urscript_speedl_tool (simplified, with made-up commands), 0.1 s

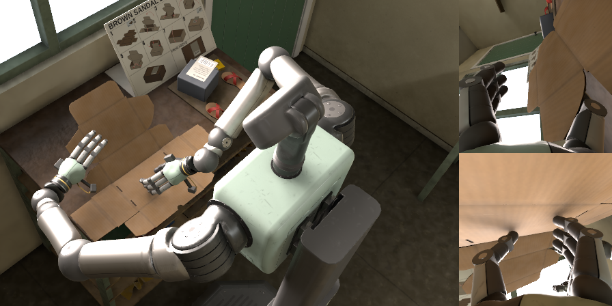R -129 1480 939, -72 68 13, -35 -20 -92, 59, tips 0 -39 145, 23 37 147, 0 38 147, -23 38 147. L -312 1382 983, 50 -5 86, -26 94 20, 101, tips 0 61 144, 23 -58 147, 0 -58 147, -23 -58 147. Base. Camera 2348, 7 81 58, 100 -8 0

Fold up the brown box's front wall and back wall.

right: speedl(in_tool([0.000, 0.000, 0.000, 0.00, 0.00, 0.00]), a=5)
right: rq_move(126)
right: set_thumb([0.000, 0.000, 0.000])
right: set_index([0.000, 0.000, 0.000])
right: set_middle([0.000, 0.000, 0.000])
right: set_ring([0.000, 0.000, 0.000])
left: speedl(in_tool([0.095, -0.087, -0.016, 0.16, 0.04, 0.54]), a=5)
left: rq_move(58)
left: set_thumb([0.000, 0.000, 0.000])
left: set_index([0.000, 0.000, 0.000])
left: set_middle([0.000, 0.000, 0.000])
left: set_ring([0.000, 0.000, 0.000])
set_base([0.000, 0.000, 0.00])
